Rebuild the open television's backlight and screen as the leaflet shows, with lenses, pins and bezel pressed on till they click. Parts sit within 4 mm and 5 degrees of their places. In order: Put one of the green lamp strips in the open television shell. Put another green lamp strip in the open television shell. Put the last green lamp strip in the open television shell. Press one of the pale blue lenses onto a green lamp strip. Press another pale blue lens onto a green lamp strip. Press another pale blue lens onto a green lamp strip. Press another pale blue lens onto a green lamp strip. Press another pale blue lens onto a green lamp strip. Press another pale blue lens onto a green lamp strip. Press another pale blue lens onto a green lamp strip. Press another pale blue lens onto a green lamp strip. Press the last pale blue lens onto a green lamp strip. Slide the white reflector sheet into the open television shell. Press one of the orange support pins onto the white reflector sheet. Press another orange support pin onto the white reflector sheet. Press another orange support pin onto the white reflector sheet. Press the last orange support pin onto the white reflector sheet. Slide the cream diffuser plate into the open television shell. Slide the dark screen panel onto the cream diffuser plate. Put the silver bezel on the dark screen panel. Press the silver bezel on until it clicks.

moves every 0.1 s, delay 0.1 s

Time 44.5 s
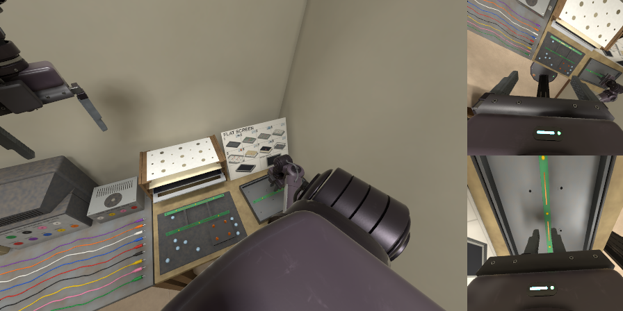C547 R550688363500600500543500410024e539627275 L417553310500600500573500568110e435491233 E457547

R447500489500501500500
R447500489500502500500
R447500489
R447499489500501500500
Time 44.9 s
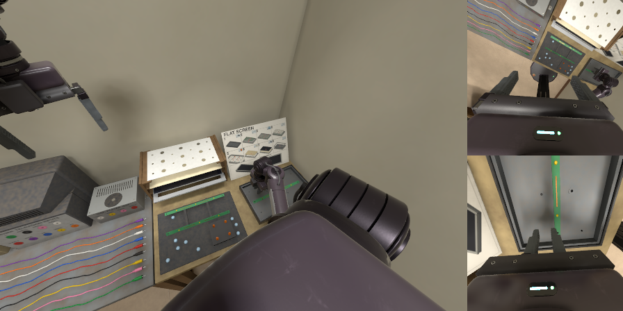C547 R526688358500600500541500409024e539627271 L417553310500600500573500568110e435491233 E457547

R447499489
R446499489500501501500
R447499489500501501500
R447499489500501500500
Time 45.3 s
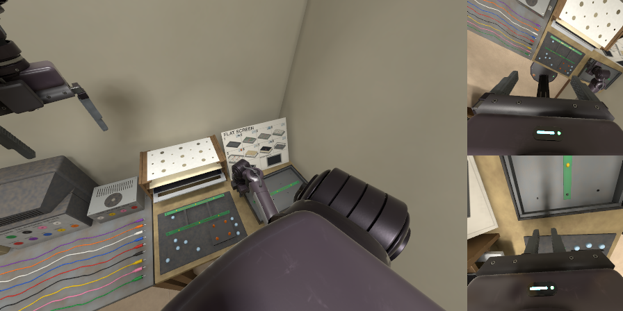C547 R502688354500600500539500408024e538627273 L417553310500600500573500568110e435491233 E457547

R447499490500501500500
R447499490
R447499489500501501500
R447499489
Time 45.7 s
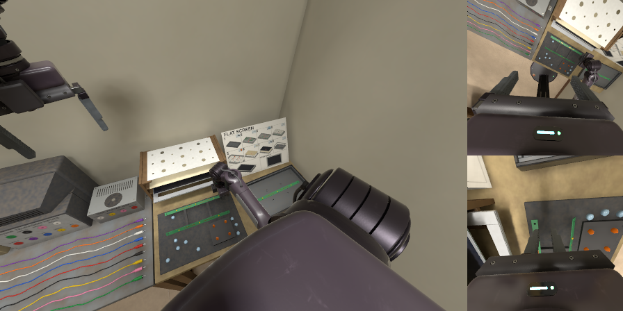C547 R479688350500600500538500408024e533627280 L417553310500600500573500568110e435491233 E457547

R446498489500501500500
R448499489501502500500
R456504491
R467507493
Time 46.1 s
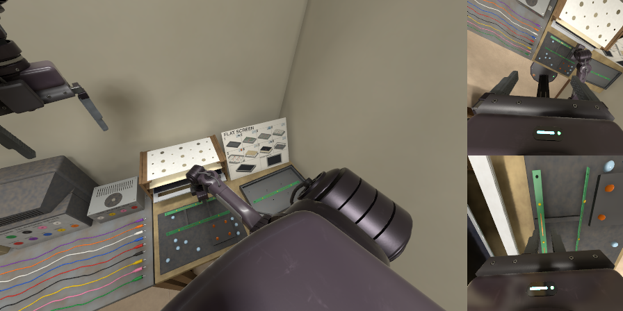C547 R456689346501600501536500407024e523624288 L418553310500600500573500568110e435491233 E457547

R482504495
hold
hold
hold
